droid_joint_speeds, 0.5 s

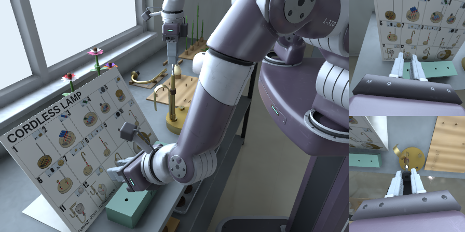R joints -2 23 -5 116 -1 46 -169, 423 -180 1077, 0 -1 -100, -16 -99 1, 23. L joints 26 37 22 103 106 50 21, 541 245 984, 68 -48 -55, -57 -82 1, 20. Torso joints 753. Base. Camera 418 695 1421, 0 -84 -55, -100 0 0

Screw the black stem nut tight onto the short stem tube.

[0.00, 0.04, 0.05, 0.03, 0.00, -0.13, 0.01, 0.82, 0.00, 0.00, 0.00, 0.00, 0.00, 0.00, 0.00, 0.78, 0.000, 0.000, 0.000, 0.000]
